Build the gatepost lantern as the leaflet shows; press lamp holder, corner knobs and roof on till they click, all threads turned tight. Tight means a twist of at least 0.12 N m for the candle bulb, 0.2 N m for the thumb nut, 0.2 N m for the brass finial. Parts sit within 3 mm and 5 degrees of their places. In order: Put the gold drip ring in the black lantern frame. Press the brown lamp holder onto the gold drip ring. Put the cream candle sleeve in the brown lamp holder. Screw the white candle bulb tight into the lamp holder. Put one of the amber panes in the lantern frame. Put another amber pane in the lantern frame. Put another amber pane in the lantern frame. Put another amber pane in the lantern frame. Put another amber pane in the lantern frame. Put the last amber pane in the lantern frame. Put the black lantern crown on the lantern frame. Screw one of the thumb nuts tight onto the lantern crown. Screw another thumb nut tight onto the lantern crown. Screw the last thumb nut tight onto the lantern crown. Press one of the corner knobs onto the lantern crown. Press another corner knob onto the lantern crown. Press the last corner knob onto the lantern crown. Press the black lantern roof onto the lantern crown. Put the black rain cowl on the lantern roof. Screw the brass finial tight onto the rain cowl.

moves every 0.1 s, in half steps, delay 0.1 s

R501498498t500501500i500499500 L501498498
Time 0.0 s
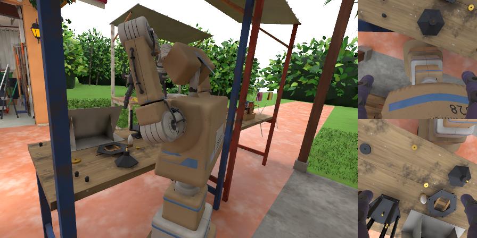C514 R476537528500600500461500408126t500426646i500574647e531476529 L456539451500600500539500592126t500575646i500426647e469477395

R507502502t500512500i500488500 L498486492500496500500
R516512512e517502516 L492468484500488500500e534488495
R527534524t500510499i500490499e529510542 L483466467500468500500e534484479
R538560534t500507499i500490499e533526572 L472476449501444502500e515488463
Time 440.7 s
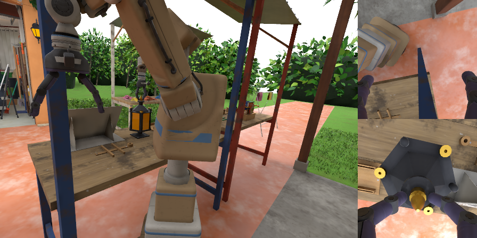C514 R431553596500600500452500412030t500476645i500524646e474472553 L434531363500600500419500441126t500575646i500426647e477463329

R501496498501382502500
R503496497502386499500
R503496497502386499500
R501496498500384500500
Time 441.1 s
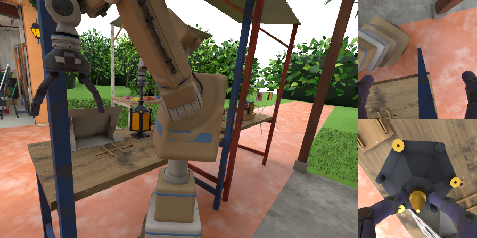C514 R431553596500600500537500407030t500476645i500524646e473470550 L434531363500600500419500441126t500575646i500426647e477463329

R501498498500384500500e495502497
R501496498501384502500
R503496497501382502500e501502502
R503496497500384500500e501504504
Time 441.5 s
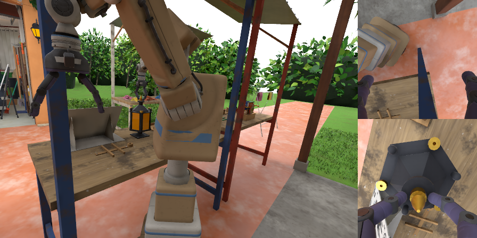C514 R430553596500600500595500469030t500476645i500524646e472469548 L434531363500600500419500441126t500575646i500426647e477463329

R503496497500384500500
R501496498500384500500e496502501
R501496498500382500500
R503496497500382500500e499502502
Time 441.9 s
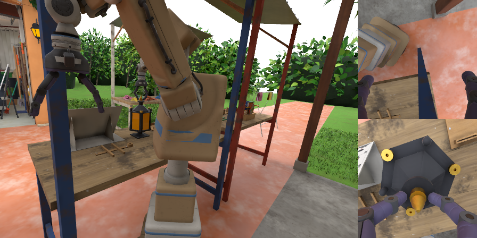C514 R430553596500600500585500553030t500476645i500524646e472469548 L434531363500600500419500441126t500575646i500426647e477463329

R503496497502384499500t500504500i500496500
R503496497500384500500e499504502
R503496497500390500500t500503501i500496501
R503498497500432500500t500503500i500496500
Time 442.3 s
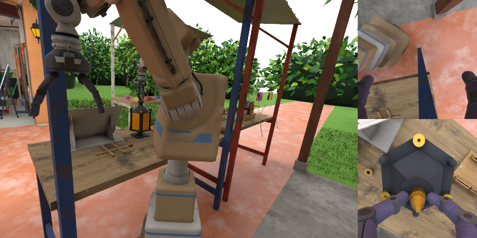C514 R431553596500600500515500599024t500480645i500521646e472469548 L434532363500600500419500441126t500575646i500426647e477463329

Rt500504499i500493498
Rt500509497i500486495
R502496499t500513495i500480492
hold
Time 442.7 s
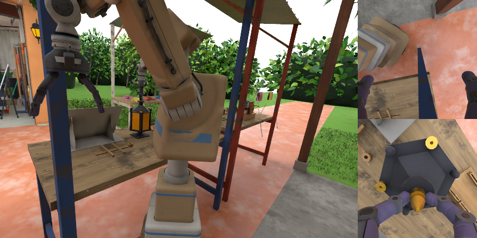C514 R431553596500600500494500600019t500482645i500518646e472469548 L434531363500600500419500441126t500575646i500426647e477463329

hold
Rt500513495
hold
R503494497
Re503502505
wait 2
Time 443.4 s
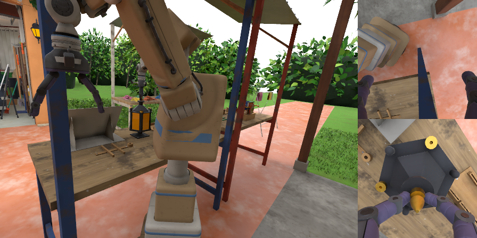C514 R431553596500600500495500600018t500482645i500517646e473469548 L434531363500600500419500441126t500575646i500426647e477463329

hold
R501496498500548500500
R501496498501598502500
R501498498501618502500
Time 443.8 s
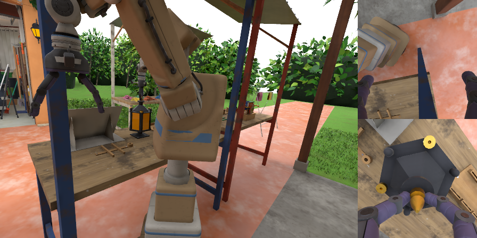C514 R431553596500600500508500600018t500482645i500517646e473469549 L434531363500600500419500441126t500575646i500426647e477463329

R501498498500620500500
R501500498500618500500
R501500498500618500500
R501500498500620500500
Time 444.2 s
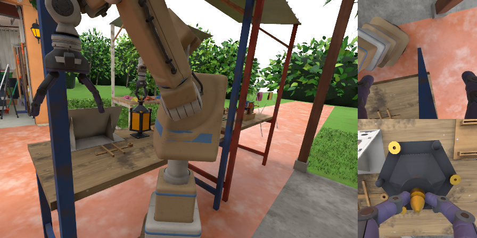C514 R431553596500600500582500557018t500483645i500517646e474471552 L434531363500600500419500441126t500575646i500426647e477463329

R501500498500618500500
R501500498500620500500
R501500498500620500500
R501500498500620500500
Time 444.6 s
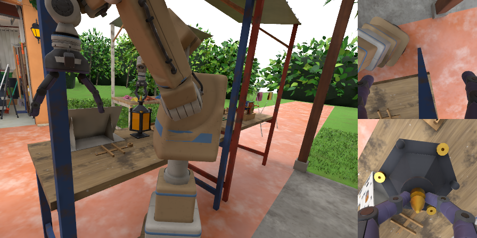C514 R431554596500600500596500472018t500483645i500517646e475474555 L434531363500600500419500441126t500575646i500426647e477463329

R501500498500618500500e489528515
R502500499500618500500
R504500499500620500500e493514506
R503500497500618500500e496502499
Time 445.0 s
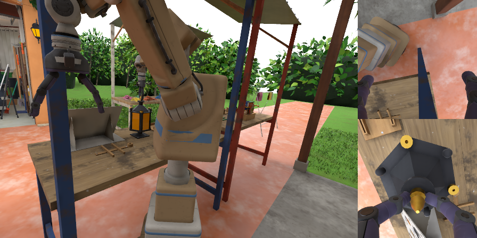C514 R431554596500600500537500407018t500483645i500517646e474479558 L434532363500600500419500441126t500575646i500426647e477464329

R501500498500620500500e496502499
R501500498500618500500e496502499
R503500497500616500500e496502499
R503500497501616502500e498500501
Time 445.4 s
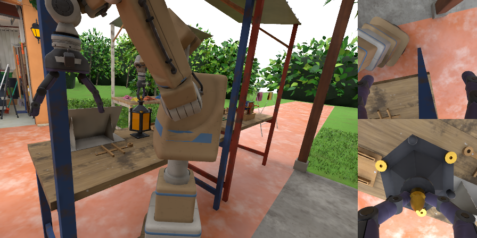C514 R431554596500600500451500413017t500483645i500517646e474479559 L434531363500600500419500441126t500575646i500426647e477463329

R501500498501618502500
R501500498500618500500e494506500
R501500498498620501500e495500497
R501500498500618500500e497500497
